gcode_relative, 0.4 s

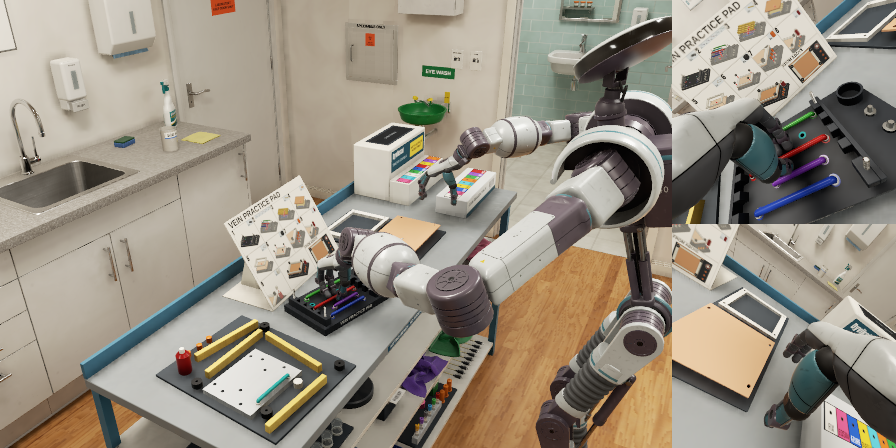R 632 -272 131, 0 0 -100, 100 -1 0, 100, tips 22 -2 153, 30 119 155, 6 119 154. L 698 351 45, 0 0 -100, -97 22 0, 14, tips 21 -40 153, 33 -74 155, 9 -75 154. Base. Camera -117 1633 1023, 48 -76 -44, -85 -52 -3

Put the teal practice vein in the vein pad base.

T1 G91 G1 X0.0 Y0.0 Z0.0 A0.0 B0.0 C0.0 S100.1
T2 G91 G1 X-2.1 Y2.3 Z25.9 A0.0 B0.0 C0.0 S19.8
T2 M100 (thumb) 0.0 2.6 -0.3
T2 M100 (index) 0.5 -2.0 -0.1
T2 M100 (middle) 0.0 -1.0 -0.1
